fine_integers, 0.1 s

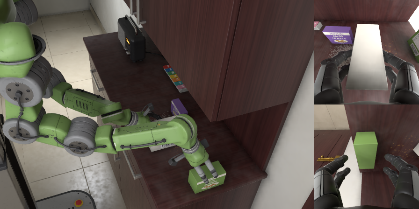R 577 -366 993, 42 1 -91, -2 100 0, 87, tips 18 -52 147, 18 51 147, -18 51 147, -18 -51 147. L 517 -127 969, 79 0 -61, 0 -100 0, 58, tips 18 38 146, 18 -36 146, -18 -36 146, -18 38 146. Camera 132 -980 1942, 29 69 -67, 93 -37 3
57718,-36611,99261,-216,27059,60,8721,1842,-5181,14676,1842,5140,14680,-1842,5140,14680,-1842,-5137,14681,51717,-12709,96861,-28226,32,-13783,5819,1837,3835,14612,1842,-3584,14641,-1842,-3602,14614,-1842,3808,14624

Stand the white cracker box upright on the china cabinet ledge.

57693,-36617,99273,-214,27061,60,8743,1842,-5164,14678,1842,5175,14678,-1842,5175,14678,-1842,-5172,14679,51693,-12739,96881,-28225,39,-13765,4346,1837,3035,14512,1842,-2384,14441,-1842,-2402,14414,-1842,2608,14424
